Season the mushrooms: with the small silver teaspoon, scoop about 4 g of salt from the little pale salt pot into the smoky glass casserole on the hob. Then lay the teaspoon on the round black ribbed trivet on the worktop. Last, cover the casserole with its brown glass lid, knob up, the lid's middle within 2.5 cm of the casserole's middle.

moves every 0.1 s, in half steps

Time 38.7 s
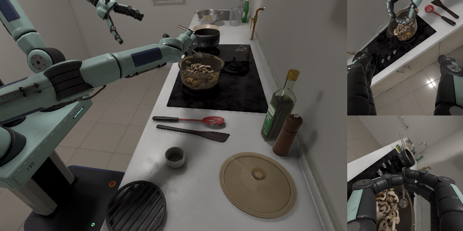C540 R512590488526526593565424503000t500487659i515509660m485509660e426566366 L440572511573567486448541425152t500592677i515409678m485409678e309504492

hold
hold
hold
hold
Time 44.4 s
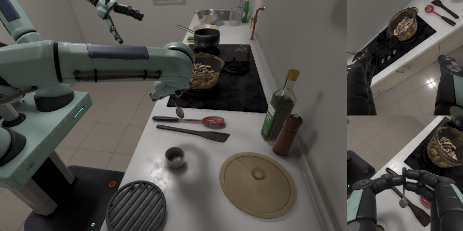C540 R491605401487573567591481538000t500487659i515509660m485509660e416540327 L440572510573567486448541425152t500592677i515409678m485409678e309504492

R483540407482496519500
R484540405482496519500
R485538414484494518500
R488534427487496515500
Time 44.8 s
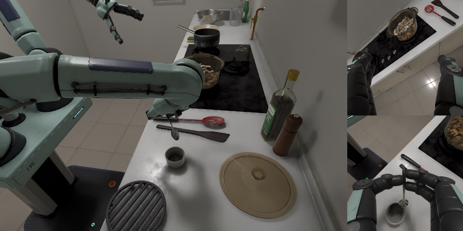C540 R487613382476577559591497541000t500487659i515509660m485509660e417543324 L440572511573567486448541425152t500592677i515409678m485409678e309504492

R491526447489496512500
R493516465493498507500
R496508485495498504500
R499502494
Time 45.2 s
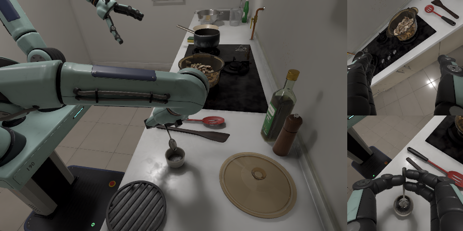C540 R486616375472579555591503542000t500487659i515509660m485509660e418546324 L440572510573567486448541425152t500592677i515409678m485409678e309504492

R500500500
hold
hold
hold
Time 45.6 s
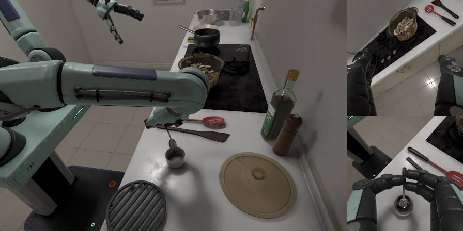C540 R486616375472579555591503542000t500487659i515509660m485509660e419546324 L440572511573567486448541425152t500592677i515409678m485409678e309504492

hold
hold
hold
hold
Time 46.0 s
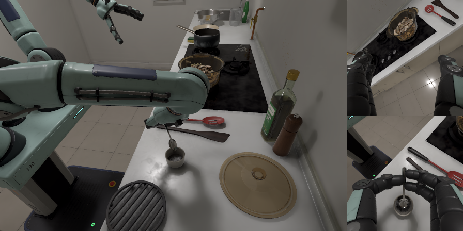C540 R486616375472579555591503542000t500487659i515509660m485509660e419546324 L440572511573567486448541425152t500592677i515409678m485409678e309504492

hold
hold
hold
hold
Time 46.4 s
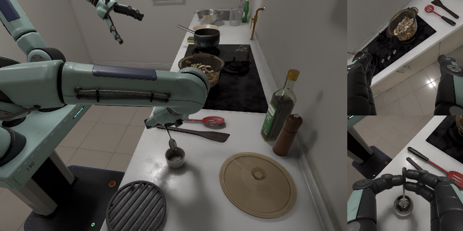C540 R486616375472579555591503542000t500487659i515509660m485509660e419546324 L440572511573567486448541425152t500592677i515409678m485409678e309504492

hold
hold
hold
hold
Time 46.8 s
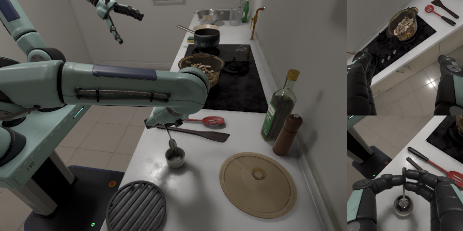C540 R486616375472579555591503542000t500487659i515509660m485509660e419546324 L440572511573567486448541425152t500592677i515409678m485409678e309504492

hold
hold
hold
hold
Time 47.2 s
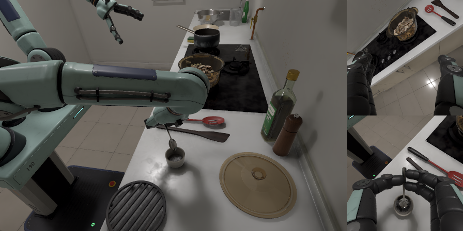C540 R486616375472579555591503542000t500487659i515509660m485509660e419546324 L440572511573567486448541425152t500592677i515409678m485409678e309504492

hold
hold
R502516494509500504500
R504530491517500510500
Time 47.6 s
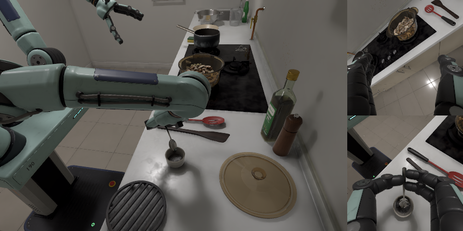C540 R486617375471578556591503542000t500487659i515509660m485509660e419548324 L440572511573567486448541425152t500592677i515409678m485409678e309504492

R506540487519500511500
R504538491519500508500
R500536497
R499534502500500500500
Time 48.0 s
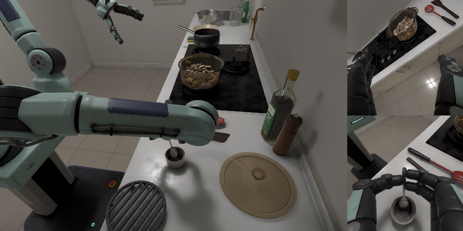C540 R487625374467569565590503543000t500487659i515509660m485509660e423559321 L440572511573567486448541425152t500592677i515409678m485409678e309504492

R497528508486500492500
R495524511475500487500
R493518510472500485500
R495520507472500485500
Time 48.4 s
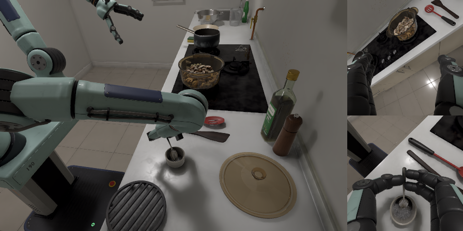C540 R486631375473581553591503542000t500487659i515509660m485509660e421552323 L440572511573567486448541425152t500592677i515409678m485409678e309504492

R498520503473502486500
R499518502477500488500
R500514500480500490500
R501512498483500493500
